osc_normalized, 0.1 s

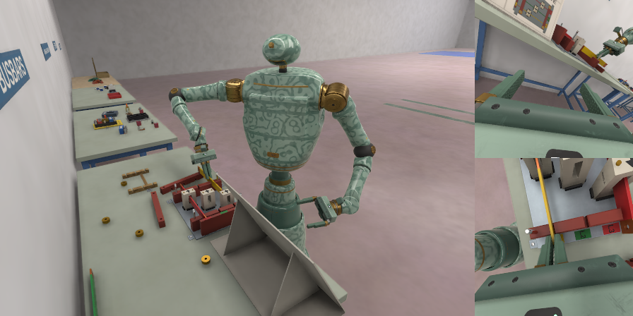R 350 -251 921, 25 37 -89, 82 -57 0, 5. L 327 206 826, 58 -81 -7, -76 -57 33, 110. Base. Camera 1265 346 1532, -81 -39 -43, -43 90 -2

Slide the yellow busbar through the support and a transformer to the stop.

[0.016, 0.028, -0.001, 0.000, 0.000, 0.000, 1.00, 0.000, 0.000, 0.000, 0.000, 0.000, 0.000, -1.00, 0.000, 0.000, 0.000]
